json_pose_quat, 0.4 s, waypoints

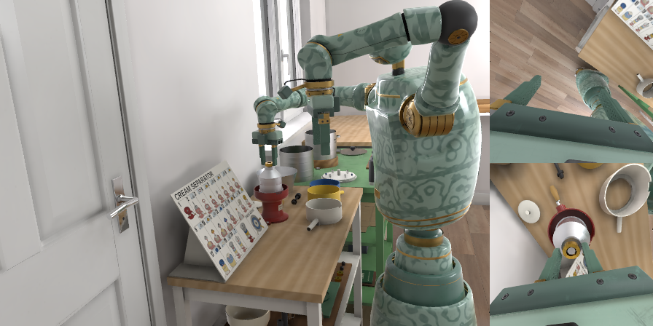R 496 -266 230, 0 0 -100, -83 55 0, 40. L 391 380 424, 0 0 -100, 0 -100 0, 110. Base. Camera 554 1473 662, 2 -97 -24, -100 0 -8
{"right": {"position": [0.496, -0.266, 0.230], "rotation": [0.001, 0.472, -0.882, -0.001], "gripper": 0.040}, "left": {"position": [0.391, 0.380, 0.424], "rotation": [0.000, -1.000, -0.001, -0.001], "gripper": 0.110}, "base": [0.000, 0.000, 0.000]}

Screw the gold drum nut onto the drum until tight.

{"right": {"rotation": [0.002, 0.794, -0.607, 0.000]}, "base": [0.000, -0.001, 0.000]}
